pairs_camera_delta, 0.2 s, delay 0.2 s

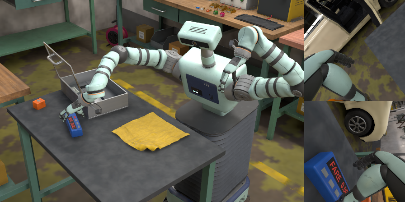R -365 77 1803, -19 53 82, -93 17 -33, 80, tips 13 -8 104, 17 83 106, 3 86 105. L 295 -62 1513, -1 86 50, 68 -36 64, 81, tips 13 10 103, 18 -89 104, 3 -90 105. Base. Camera 1865, 1 -87 -50

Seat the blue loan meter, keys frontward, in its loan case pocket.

R: position x=-5 y=-15 z=+16 rotation rx=-13.3 ry=+2.5 rz=-4.8 grip=-1 thumb thumb_x=+0 thumb_y=+1 thumb_z=+0 index index_x=+0 index_y=+3 index_z=-1 middle middle_x=+0 middle_y=-1 middle_z=+0 | L: position x=+0 y=+0 z=+0 rotation rx=-0.1 ry=+0.0 rz=+0.0 | base forward=+0 left=+0 turn_left=+0.0
